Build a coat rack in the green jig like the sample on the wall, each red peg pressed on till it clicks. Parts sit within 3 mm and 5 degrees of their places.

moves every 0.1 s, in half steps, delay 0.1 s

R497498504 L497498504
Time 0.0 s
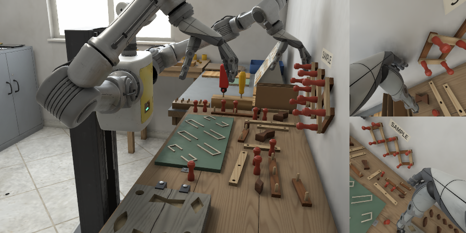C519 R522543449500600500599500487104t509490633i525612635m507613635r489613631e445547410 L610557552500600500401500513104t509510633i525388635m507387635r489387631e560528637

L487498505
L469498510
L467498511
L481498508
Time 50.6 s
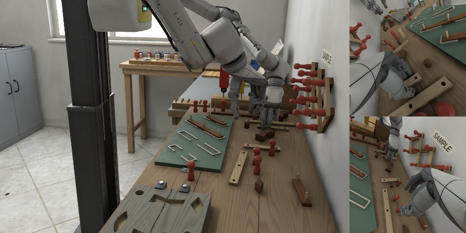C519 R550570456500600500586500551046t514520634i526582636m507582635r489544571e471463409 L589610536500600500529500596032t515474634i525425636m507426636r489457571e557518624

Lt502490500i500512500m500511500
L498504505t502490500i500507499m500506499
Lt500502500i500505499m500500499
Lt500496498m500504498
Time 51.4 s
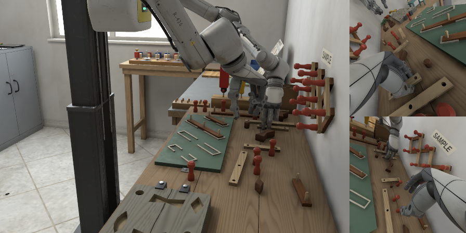C519 R550571456500600500586500551046t514520634i526582636m507582635r489544571e472463409 L589610536500600500529500596018t516468634i526434636m506434635r489457569e556518624

L498484505t501489497r500500497
L497474504t501488497r500500497
L493466504500498500500t501488497r500499497e512474510
L481454503500494500500
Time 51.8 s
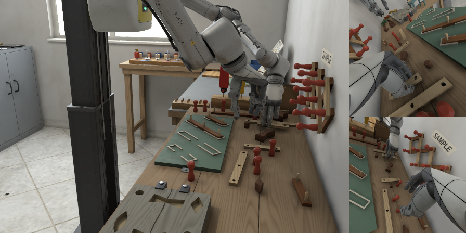C519 R550570457500600500586500551046t514520634i526582636m507582635r489544571e471463409 L589607536500600500529500596018t516468634i526434636m507434636r489457565e557516625

L465446507500488500500t501488497r500499497
L440450514500480500500
L415460518500472500500e495486571
L392474519498464501500t501488497r500499499e465540580
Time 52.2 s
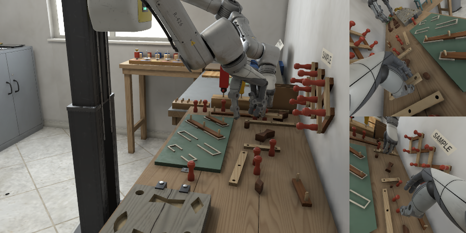C519 R550571456500600501586500551046t514520634i526582636m507582635r489544571e471463409 L580596538501600501517499598018t516468634i526434636m507434636r489456562e560507635

L383488519498458501500e435592578
L381496518498454501500
L382498520498452501500t501488497r500499499
L385500518500454500500
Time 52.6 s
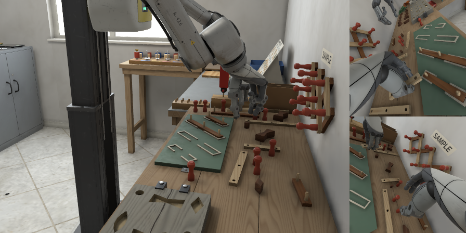C519 R550570457500600500586500551046t514520634i526582636m507582635r489544571e471463409 L556594542500600500486500599018t516468634i526434636m507434636r489455561e548523651

L390502518500456500500
L398502518500462500500
L410504519502470499500
L426506514502478499500
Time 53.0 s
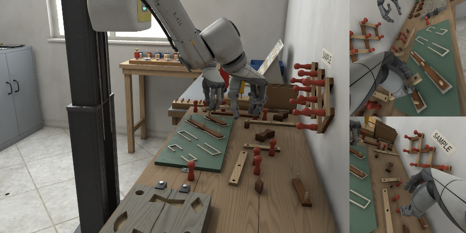C519 R550570456500600501586500551046t514520634i526582636m507582635r489544571e472464409 L533593545500600499458500591018t516468634i526434636m507434636r489454560e526545656

L440510511502484499500
L456512507e465522498
L472514506500496500500e480512501
L485510506500498500500
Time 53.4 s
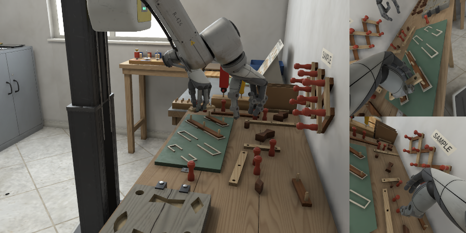C519 R550570456500600500586500551046t514520634i526582636m507582635r489544571e472464409 L522595546500600500449500586018t516468634i526434636m507434636r489454560e513553656

hold
hold
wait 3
L500500500
hold
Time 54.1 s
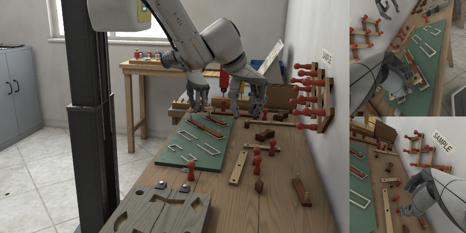C519 R550570456500600500586500551046t514520634i526582636m507582635r489544571e472464409 L521596547500600500449500586018t516468634i526434636m507434636r489454560e511554656

hold
hold
L497502504500502496500
L497506504499502494500
L496510502
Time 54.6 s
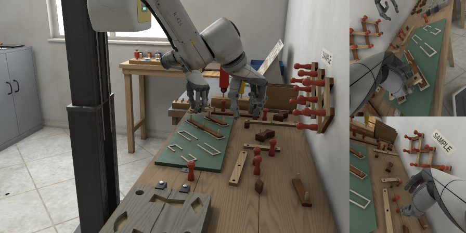C519 R550570456500600500586500551046t514520634i526582636m507582635r489544571e472464409 L521597547502600500449501586018t516468634i526434636m507434636r489454560e511554656

L498510501
L498510501
L499508503
L499506503
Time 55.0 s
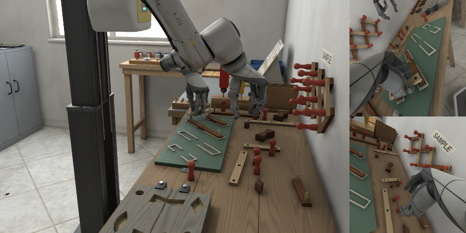C519 R550570456500600500586500551046t514520634i526582636m507582635r489544571e472464409 L521600547503600500449502586018t516468634i526434636m507434636r489454560e510555657

hold
hold
hold
L496504502
L496512502499500498500
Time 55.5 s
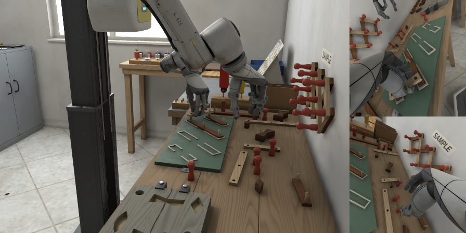C519 R550570456500600500586500551046t514520634i526582636m507582635r489544571e472464409 L521600547503600500449502586018t516468634i526434636m507434636r489454560e509555657

L498514501
L499514503
L499512503
L496508502
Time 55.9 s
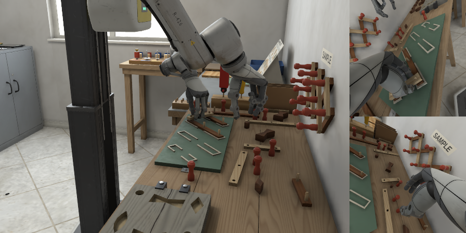C519 R550570456500600500586500551046t514520634i526582636m507582635r489544571e472464409 L521604547503600500449502586018t516468634i526434636m507434636r489454560e508556657

hold
hold
L499500503
hold
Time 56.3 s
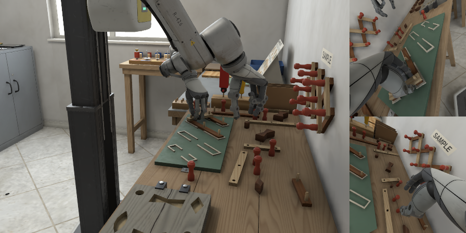C519 R550570456500600500586500551046t514520634i526582636m507582635r489544571e472464409 L521604547503600500449502586018t516468634i526434636m507434636r489454560e507556657

Rt500501500i499498499m500498500 Lt501491498i499505499m500504499
Ri499497500m500499500 Lt500497499i500502499m500502499
Rt500506499i499496499m500497499r500500499 L499502503t500501500i500499500m500499500
Rt500502500i500499500m500499500r500500501
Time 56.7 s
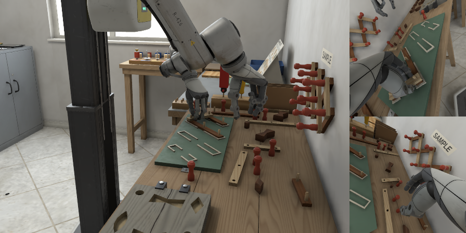C519 R550570456500600500586500551043t514520634i525579635m507581635r489544571e472464409 L521604547503600499449502586019t515469634i526434636m507434636r489454560e507556657

Rt500503500i500499500m500497500r500499500 Li500498500m500499500
Rt500498501i500502501m500500501r500500501 Lt500501500m500499500
R498496505i500501500 L499498503t500503500i500496500m500497500
R500492516m500501500 L499488503t499507500i500490500m500492500r500501503
R503486530 L498474501t499509500i499487500m500489500r500502506
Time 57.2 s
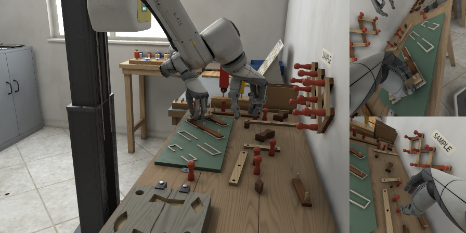C519 R550570457500600500586500551040t514522634i525579636m507579636r489543571e472463409 L521604547503600499449502586022t515470634i526433635m507433636r489454560e507556657

R505488552501502502500 L498454501t499509500i499488500m500489500r500503507
R508494575501504502500 L499436503t499505500i500494500r500501506e528488494
R512500595504506503500 L499416503500498500500t500502500i500498500r500500505e537484489
R515502610506508503500 L502404504
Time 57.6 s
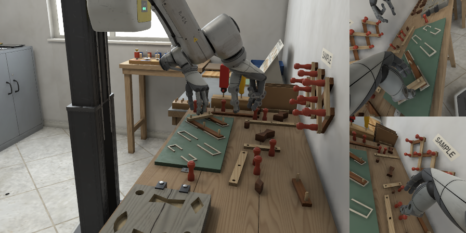C519 R551569467499600501587500550042t514521634i525579635m507579635r489544572e477464410 L521595547504600499449502586046t513481634i525418635m507420636r489457568e510555657

R517506620506510503500e579546521 L510392510501498502500t500499500r500500502
R516506619508510502500e583548528 L518394520501498502500
R510504587505508502500 L519426519
R504502550503504501500 L516462517
